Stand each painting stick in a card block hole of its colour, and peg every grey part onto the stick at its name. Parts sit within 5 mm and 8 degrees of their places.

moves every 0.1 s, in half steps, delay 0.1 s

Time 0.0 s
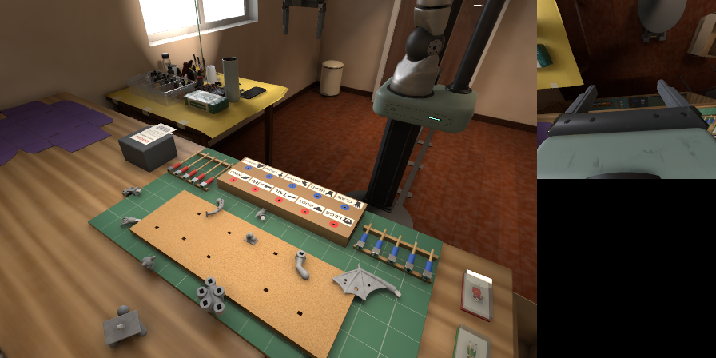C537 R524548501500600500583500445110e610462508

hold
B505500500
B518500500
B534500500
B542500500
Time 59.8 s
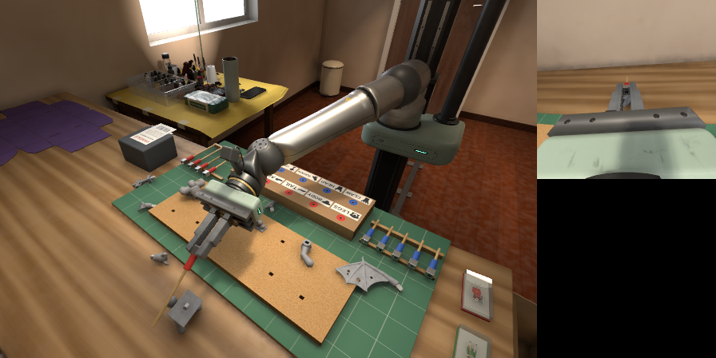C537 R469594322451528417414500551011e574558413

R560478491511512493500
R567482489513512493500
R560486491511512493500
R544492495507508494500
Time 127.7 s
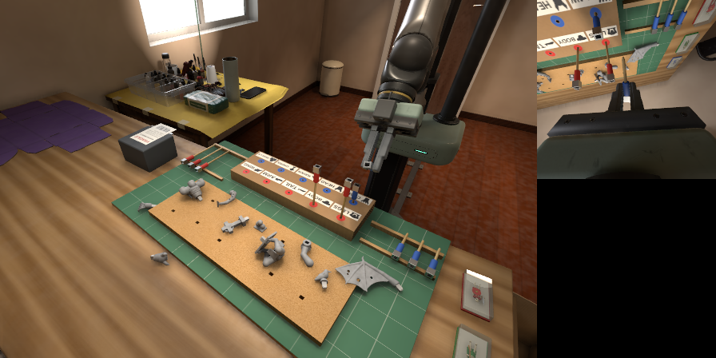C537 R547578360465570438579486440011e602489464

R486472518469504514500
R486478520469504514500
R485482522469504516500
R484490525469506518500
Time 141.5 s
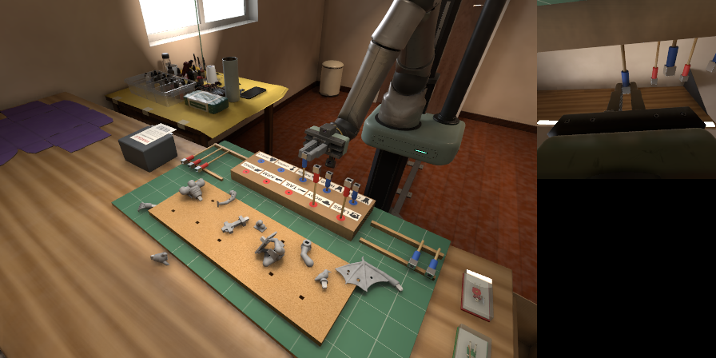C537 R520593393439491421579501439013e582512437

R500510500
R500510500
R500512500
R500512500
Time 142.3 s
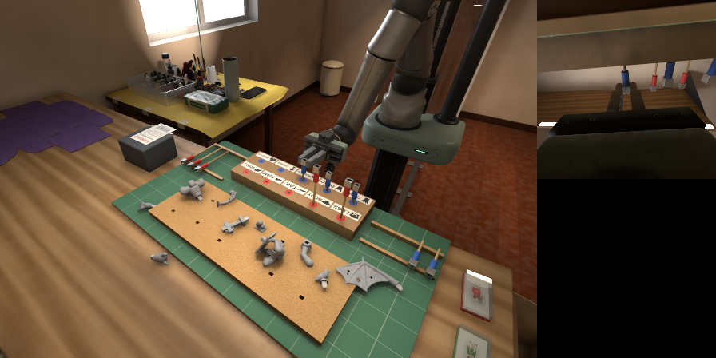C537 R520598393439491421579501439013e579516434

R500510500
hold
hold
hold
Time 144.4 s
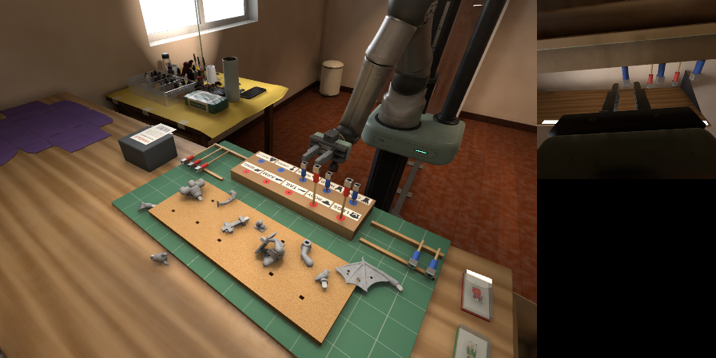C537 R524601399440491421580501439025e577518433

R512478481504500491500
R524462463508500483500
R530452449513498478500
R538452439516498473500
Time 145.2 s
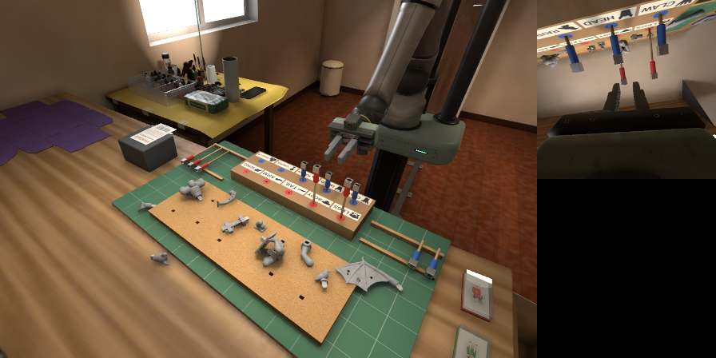C537 R535587381444521420580488441022e599494454

R541492442527494475500
R538498447529494474500
R537504449529496476500
R535508452530496478500
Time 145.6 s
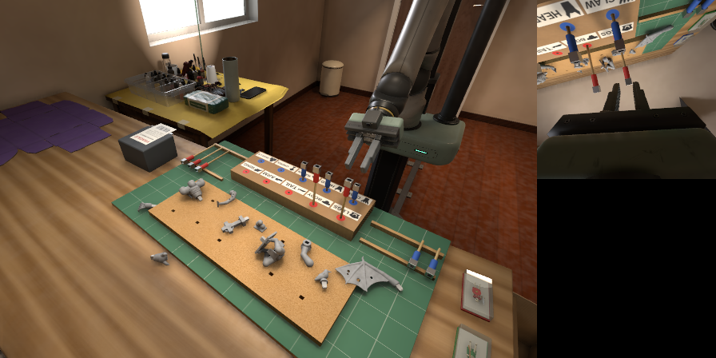C537 R544585367453546425579484441022e606490461

R536512454530496480500
R534516456532496480500
R534520456532496480500
R531524459531498482500
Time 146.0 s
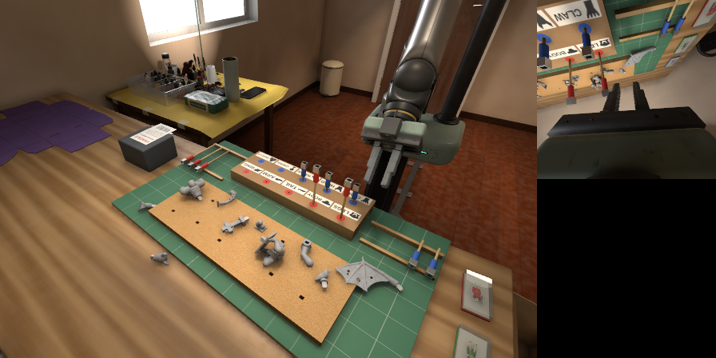C537 R552587357465569437578485440022e607491457

R531526461531498482500
R533528461532496481500
R530532464532496481500
R532536463533498483500
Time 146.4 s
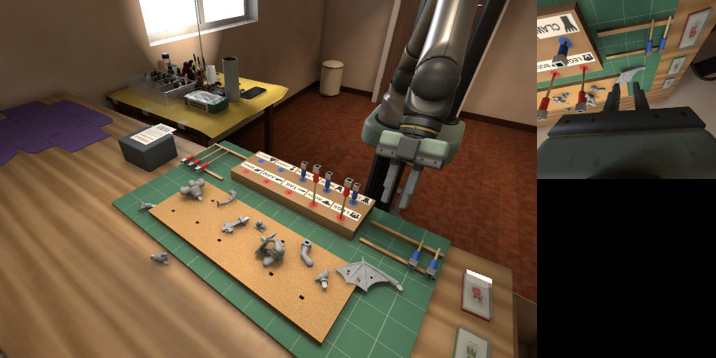C537 R559592348477586455578488438022e606497446

R530538464533498483500
R532542463531496484500
R529548466529496484500
R522548472524498488500
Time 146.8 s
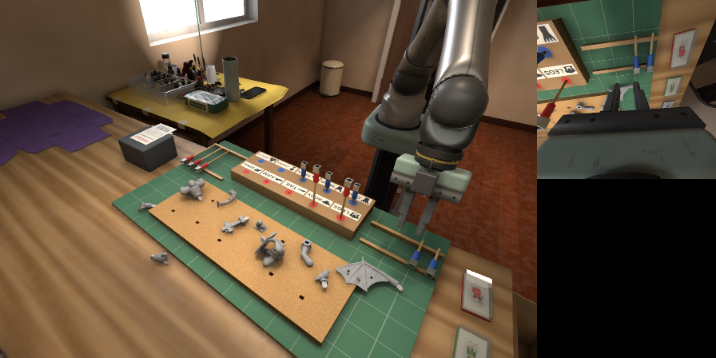C537 R566601339490597477578494438022e602509431

R515546480518498491500
R510532489
R503520495504500499500
hold
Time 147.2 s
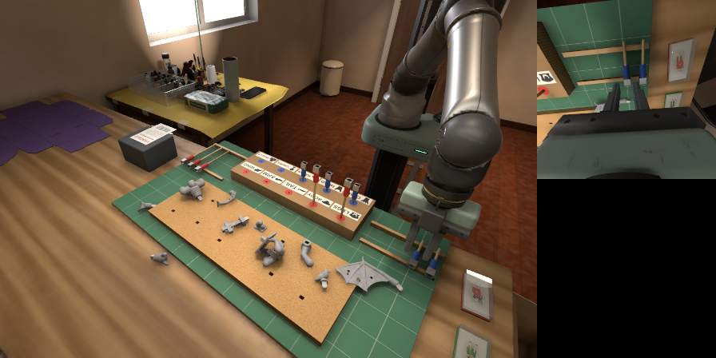C537 R569610335497600491579497438022e600521420

hold
hold
R500500500
hold
R500508498500500502500
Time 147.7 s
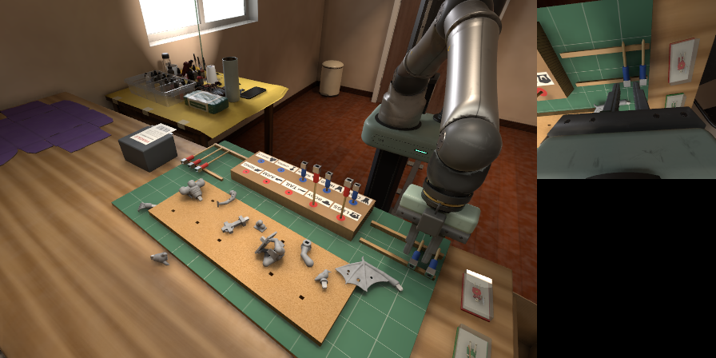C537 R569611334497600492578498438022e600522420

R501516498503500503500
R501524498503500503500
R498526499
R498522499500500502500
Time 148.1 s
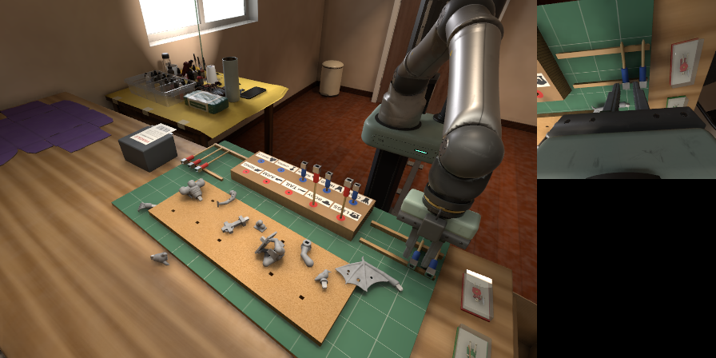C537 R570614334495600493578500438022e601524418

R498514499
hold
hold
hold
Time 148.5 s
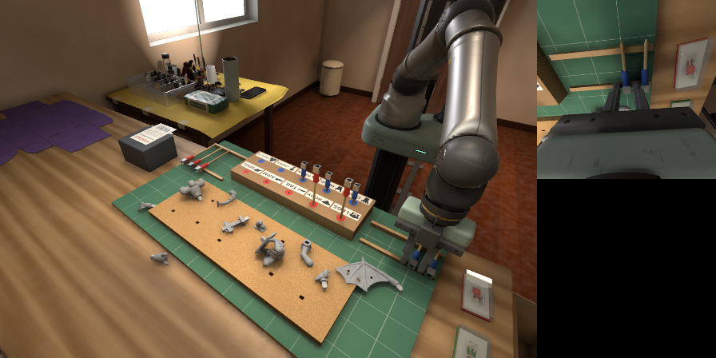C537 R569617334494600493579501438022e601526417

R502500500500500500478
hold
R500500500
hold
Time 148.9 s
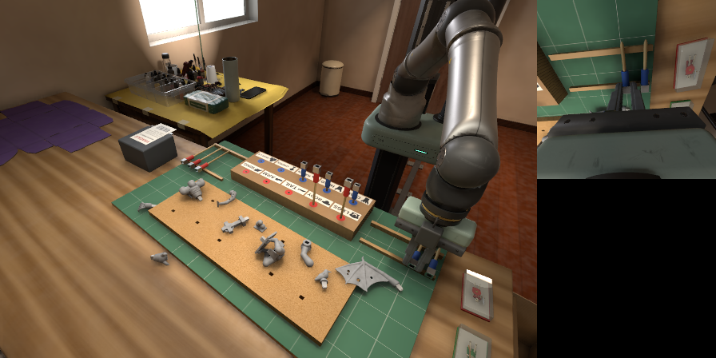C537 R569617334494600493579501438013e601526417

hold
hold
R500494500
R500484502
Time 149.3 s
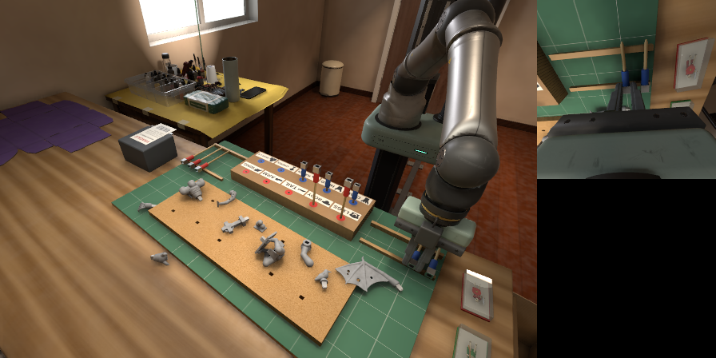C537 R569617334494600493579501438013e601526417

R498470507498500500500
R492458517495500503500
R484450535489502507500
R479448555484504510500
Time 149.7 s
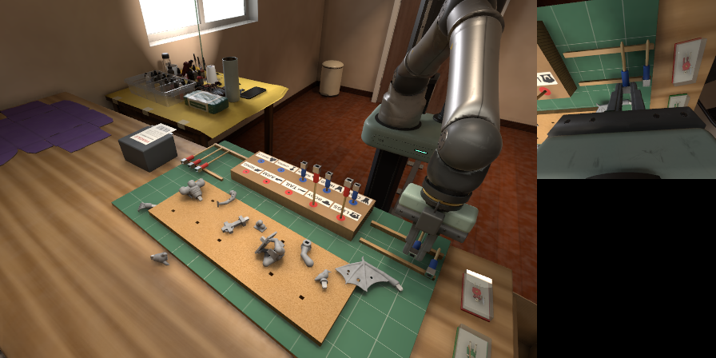C537 R568610336492599490578500438013e601521420

R470452568477504514500
R466458570473504515500
R464462569471504516500
R465466565469502516500
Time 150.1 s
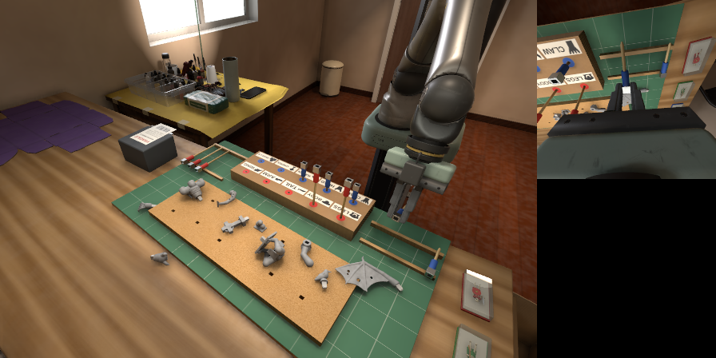C537 R561600351481594473577497436013e605503437

R464468561469502518500
R463470559471504518500
R464472554471504518500
R462474553469504518500
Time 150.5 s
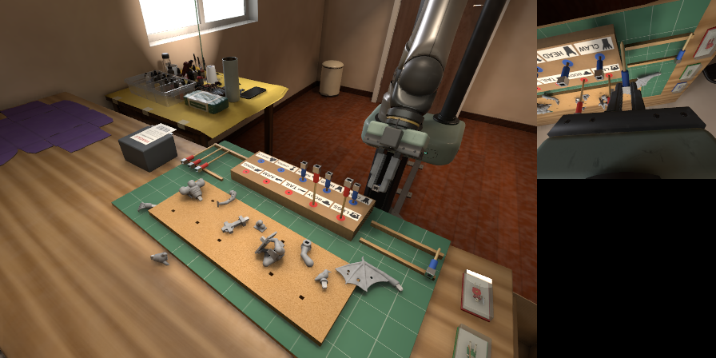C537 R554593364469582453576492435013e608492454

R461476551469504518500
R461478549469504518500
R458480548470504520500
R456482548472504519500
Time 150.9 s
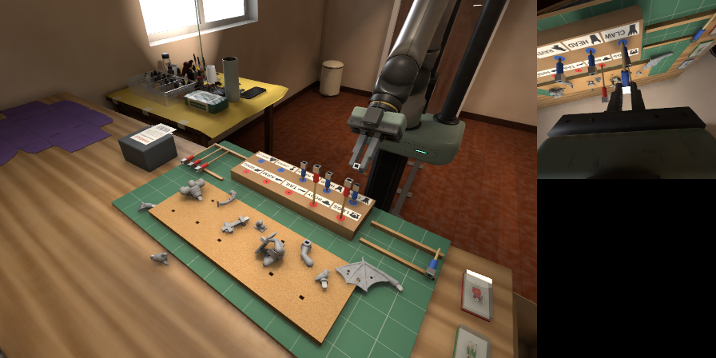C537 R545588376457564436575487436013e609488465

R452486547472506521500
R450486546473506523500
R449490544473504523500
R443492545473504525500
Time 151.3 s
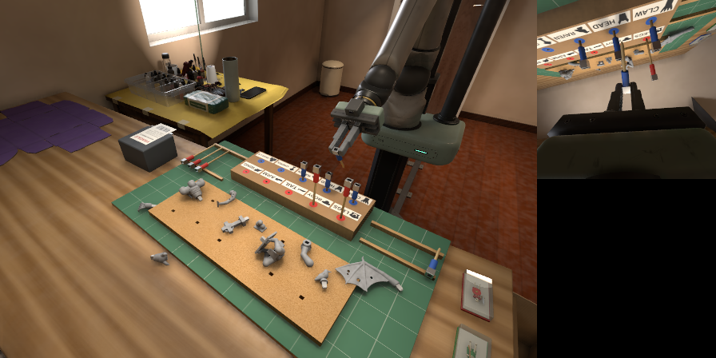C537 R535585386445541427575487436013e607488467

R441496544476504527500
R439498544478502526500
R434502541478500528500
R431508538479500530500
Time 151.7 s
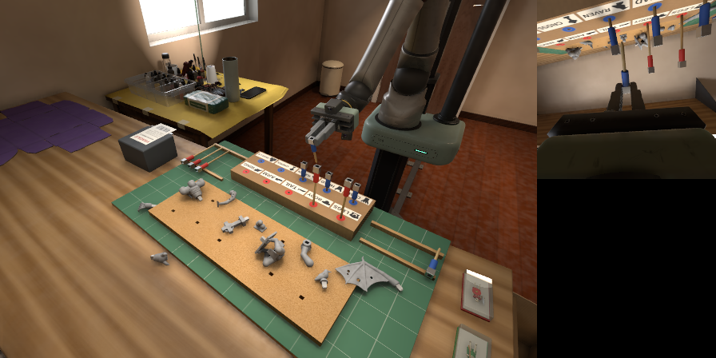C537 R522584397438516423576491436013e597492459

R434514533483498529500
R443518527486496524500
R459524519488496517500
R476528510493498512500
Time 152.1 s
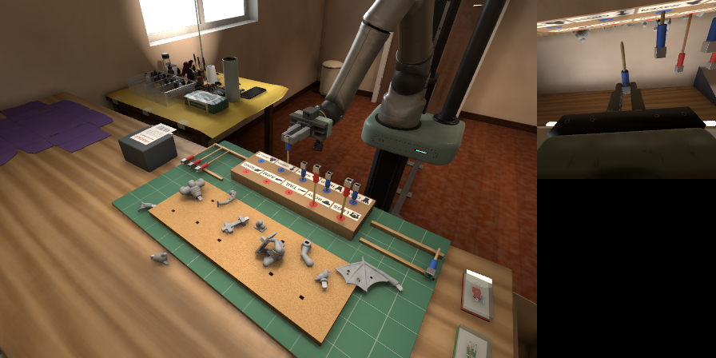C537 R508588404439495421579498439013e580505447

R489522505
R498514500
hold
hold
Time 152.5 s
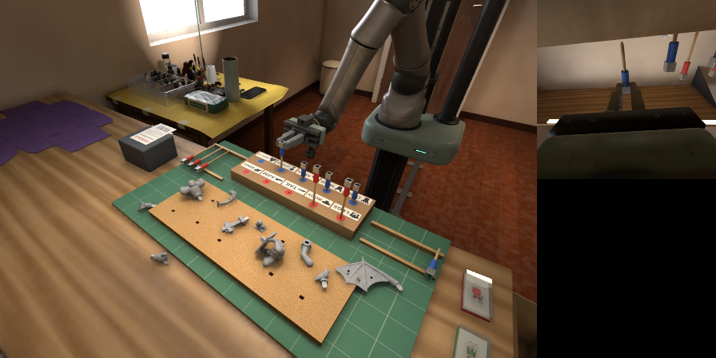C537 R506592404439491421579500439013e573513442

R500500500
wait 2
R500502498
R500506498
R500510498
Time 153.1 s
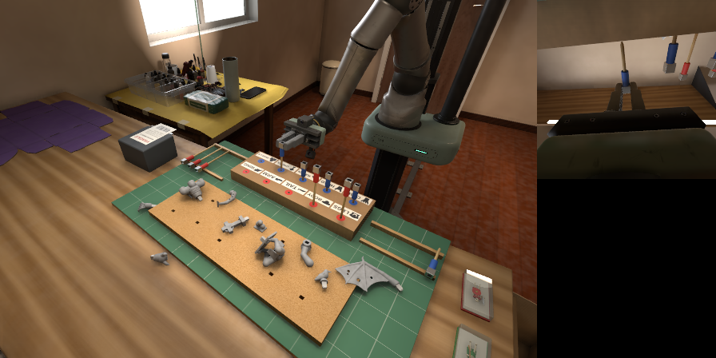C537 R506592404439491421579500439013e573513442

R498510500
R498510500
R500510500
R500512500
